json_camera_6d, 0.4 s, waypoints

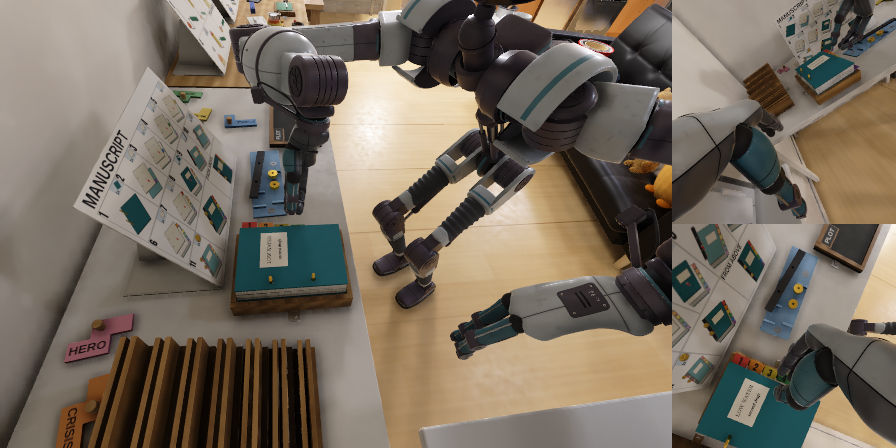R -93 -40 672, -12 99 8, -12 -9 99, 16, tips 22 40 153, 30 76 154, 6 76 155. L 260 171 482, -8 63 77, 99 -4 14, 119, tips 22 14 152, 30 -130 154, 6 -130 154. Base. Camera 614, 8 -63 -77
{"right": {"position": [-0.093, -0.040, 0.672], "rotation": [-0.986, -0.114, -0.126, -0.115, -0.094, 0.989], "gripper": 0.016, "thumb": [0.022, 0.040, 0.153], "index": [0.030, 0.076, 0.154], "middle": [0.006, 0.076, 0.155]}, "left": {"position": [0.260, 0.171, 0.482], "rotation": [-0.122, -0.772, 0.624, 0.989, -0.041, 0.143], "gripper": 0.119, "thumb": [0.022, 0.014, 0.152], "index": [0.030, -0.130, 0.154], "middle": [0.006, -0.130, 0.154]}, "base": [0.000, 0.000, 0.000]}

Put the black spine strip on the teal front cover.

{"right": {"position": [-0.093, -0.051, 0.672], "rotation": [-0.986, -0.110, -0.127, -0.112, -0.130, 0.985], "gripper": 0.017, "thumb": [0.022, 0.039, 0.153], "index": [0.030, 0.076, 0.154], "middle": [0.006, 0.075, 0.154]}, "left": {"position": [0.259, 0.171, 0.482], "rotation": [-0.131, -0.772, 0.622, 0.988, -0.049, 0.147], "gripper": 0.119, "thumb": [0.022, 0.014, 0.152], "index": [0.030, -0.130, 0.154], "middle": [0.006, -0.130, 0.154]}, "base": [0.000, 0.000, -0.001]}
